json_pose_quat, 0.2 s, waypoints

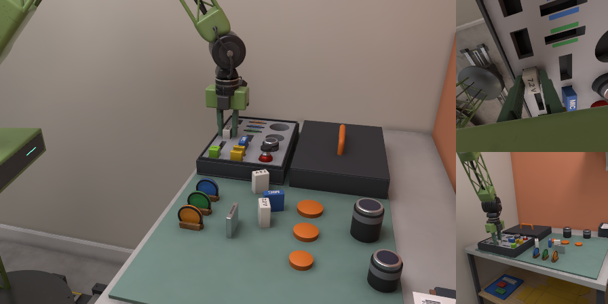R 766 151 875, 0 0 -100, 98 -21 0, 29. Base. Camera 834 -883 1332, -6 90 -44, 100 6 -1
{"arm": {"position": [0.766, 0.151, 0.875], "rotation": [0.001, -0.778, -0.628, -0.001], "gripper": 0.029}, "base": [0.000, 0.000, 0.000]}

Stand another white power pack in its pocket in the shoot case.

{"arm": {"position": [0.766, 0.151, 0.894]}}
